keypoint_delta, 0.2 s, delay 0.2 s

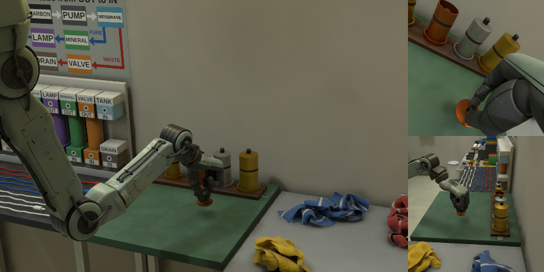R -28 823 1660, 2 100 3, 63 -4 78, 0, tips 20 44 148, 22 72 150, 8 53 85, -13 48 76. Base. Camera 895, -1 36 93, 100 4 0

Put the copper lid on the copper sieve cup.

R491458584501500500501500500t501511496i501489497m500500495r500501496 B500500500
